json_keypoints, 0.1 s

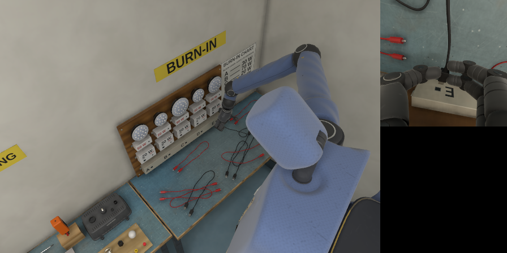R 699 -656 63, 21 -5 -98, 1 100 -5, 9, tips 0 -16 159, 15 15 158, -15 16 161. Base. Camera 8 395 1424, 47 -50 -73, -78 -61 -8
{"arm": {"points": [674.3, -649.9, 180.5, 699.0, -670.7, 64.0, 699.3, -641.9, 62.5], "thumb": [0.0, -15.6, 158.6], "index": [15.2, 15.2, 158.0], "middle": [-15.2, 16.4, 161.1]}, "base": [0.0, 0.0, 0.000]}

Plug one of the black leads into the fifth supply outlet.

{"arm": {"points": [682.3, -653.2, 179.3, 708.1, -669.4, 62.7, 708.1, -649.4, 61.7], "thumb": [0.0, -5.0, 152.4], "index": [15.2, 10.8, 156.3], "middle": [-15.2, 4.0, 155.4]}}
